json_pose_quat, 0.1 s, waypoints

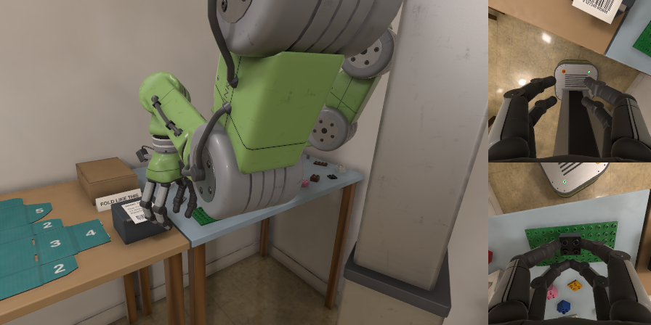R 373 -210 64, 0 0 -100, 45 89 0, 25, tips 18 -19 146, 18 22 146, -18 5 146, -18 -5 146. L 308 73 144, 0 0 -100, 0 -100 0, 42, tips 18 29 147, 18 -29 147, -18 -29 147, -18 29 147. Base. Camera -109 461 467, 49 -80 -34, -84 -53 3
{"right": {"position": [0.373, -0.210, 0.064], "rotation": [0.001, 0.233, 0.973, 0.001], "gripper": 0.025, "thumb": [0.018, -0.019, 0.146], "index": [0.018, 0.022, 0.146], "middle": [-0.018, 0.005, 0.146], "ring": [-0.018, -0.005, 0.146]}, "left": {"position": [0.308, 0.073, 0.144], "rotation": [0.000, 1.000, 0.000, -0.001], "gripper": 0.042, "thumb": [0.018, 0.029, 0.147], "index": [0.018, -0.029, 0.147], "middle": [-0.018, -0.029, 0.147], "ring": [-0.018, 0.029, 0.147]}, "base": [0.000, 0.000, 0.000]}

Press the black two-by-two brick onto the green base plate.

{"right": {"position": [0.369, -0.215, 0.055], "rotation": [0.000, 0.248, 0.969, -0.002], "gripper": 0.010, "thumb": [0.018, 0.008, 0.132], "index": [0.018, -0.018, 0.124], "middle": [-0.018, -0.032, 0.119], "ring": [-0.018, 0.032, 0.119]}, "left": {"gripper": 0.041, "index": [0.018, -0.028, 0.147], "middle": [-0.018, -0.028, 0.147], "ring": [-0.018, 0.028, 0.147]}, "base": [0.000, 0.000, -0.001]}
